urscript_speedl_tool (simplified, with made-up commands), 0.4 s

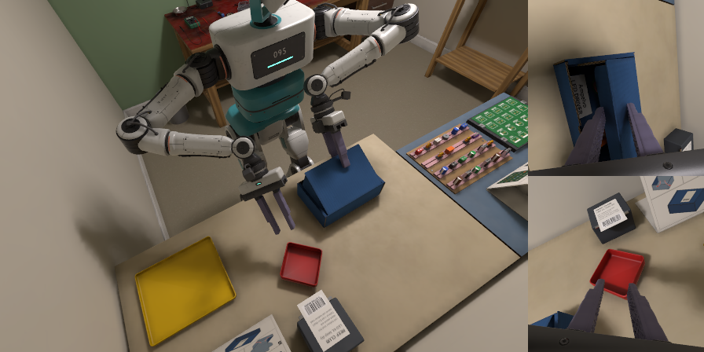R -16 714 335, 37 69 -62, -91 42 -8, 38. L 182 699 547, 31 77 -56, 37 -64 -67, 36. Base. Camera 824, -8 80 59, 99 10 0

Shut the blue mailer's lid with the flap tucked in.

right: speedl(in_tool([0.158, -0.031, 0.167, 0.07, 0.09, 1.55]), a=5)
right: rq_move(180)
left: speedl(in_tool([-0.002, -0.046, 0.017, -0.04, -0.02, 0.00]), a=5)
left: rq_move(165)
set_base([0.000, 0.000, 0.000])
